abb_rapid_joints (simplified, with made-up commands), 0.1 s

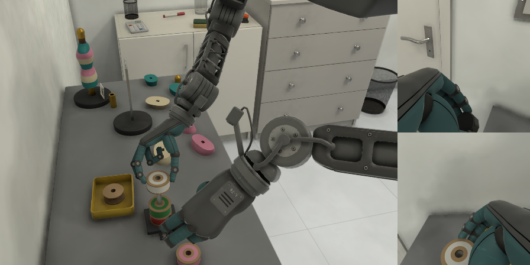R joints 8 25 -61 101 -20 -43 107, 414 42 141, 15 63 -76, 97 -24 0, 47, tips 15 15 124, 24 77 125, 6 77 125, -10 43 55. L joints -24 52 -16 128 -5 -49 108, 427 262 237, 38 -46 -81, -78 -63 -1, 25, tips 16 -26 124, 23 -65 125, 6 -66 125, -11 -43 56. Torso joints 576. Base. Camera 517 650 702, -26 -77 -58, -95 31 0
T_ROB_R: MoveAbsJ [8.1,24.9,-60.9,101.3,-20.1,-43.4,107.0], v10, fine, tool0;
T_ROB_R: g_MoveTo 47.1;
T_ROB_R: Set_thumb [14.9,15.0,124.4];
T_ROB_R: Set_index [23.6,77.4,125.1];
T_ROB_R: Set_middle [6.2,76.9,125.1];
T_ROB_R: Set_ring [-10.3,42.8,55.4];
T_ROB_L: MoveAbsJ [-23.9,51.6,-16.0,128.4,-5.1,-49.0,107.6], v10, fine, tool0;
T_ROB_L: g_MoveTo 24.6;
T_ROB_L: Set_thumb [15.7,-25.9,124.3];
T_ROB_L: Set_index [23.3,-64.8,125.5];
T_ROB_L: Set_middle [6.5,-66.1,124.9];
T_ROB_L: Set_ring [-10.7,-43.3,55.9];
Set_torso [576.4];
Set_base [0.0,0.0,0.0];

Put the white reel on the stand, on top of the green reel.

T_ROB_R: MoveAbsJ [7.8,24.5,-60.7,100.2,-20.8,-42.4,107.3], v50, fine, tool0;
T_ROB_R: g_MoveTo 32.4;
T_ROB_R: Set_thumb [16.1,33.2,121.4];
T_ROB_R: Set_index [22.7,68.8,124.1];
T_ROB_R: Set_middle [5.9,67.6,122.6];
T_ROB_R: Set_ring [-10.3,42.0,55.9];
T_ROB_L: g_MoveTo 9.6;
T_ROB_L: Set_thumb [18.3,-53.9,114.3];
T_ROB_L: Set_index [21.9,-50.6,121.3];
T_ROB_L: Set_middle [6.0,-53.1,119.9];
T_ROB_L: Set_ring [-10.8,-43.3,55.9];
Set_base [-0.1,0.0,0.0];
